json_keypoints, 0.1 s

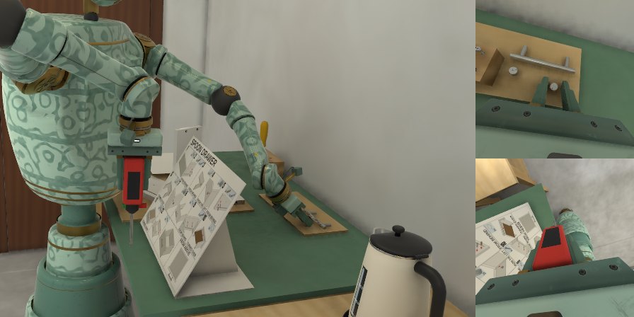R 328 -272 251, -5 5 -100, -85 -53 2, 42. L 629 243 28, 55 45 -70, 64 -77 0, 26. Base. Camera 868 -1243 644, -29 92 -28, 95 32 7
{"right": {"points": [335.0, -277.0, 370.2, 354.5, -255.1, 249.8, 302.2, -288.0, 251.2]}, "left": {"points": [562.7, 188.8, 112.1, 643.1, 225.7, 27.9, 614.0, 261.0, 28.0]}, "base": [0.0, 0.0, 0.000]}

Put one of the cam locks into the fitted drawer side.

{"right": {"points": [334.9, -277.1, 371.1, 350.2, -257.8, 250.8, 306.3, -285.5, 252.0]}, "left": {"points": [563.0, 188.6, 112.4, 635.3, 235.5, 28.2, 622.5, 250.9, 28.2]}, "base": [0.3, -0.1, 0.000]}
